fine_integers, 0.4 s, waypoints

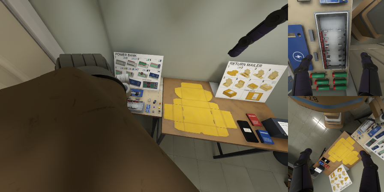R 278 58 600, 0 0 -100, 0 100 0, 126, tips 0 -74 146, 0 74 147. L 154 487 62, 0 0 -100, -63 -78 0, 126, tips 0 76 146, 0 -73 147. Base. Head 60 52. Camera 50 68 684, 30 53 -79, 87 -50 0
27815,5757,59990,4,31414,11,12610,0,-7440,14612,0,7365,14673,15397,48687,6156,29630,-10422,8,12610,0,7595,14613,0,-7323,14680,0,0,0,10469,9160

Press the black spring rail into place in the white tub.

27842,5779,59974,-3,31430,-23,12610,0,-7436,14613,0,7361,14675,13687,46768,5084,29632,-10422,12,9827,0,5790,14604,0,-5482,14678,9,25,0,10468,9156
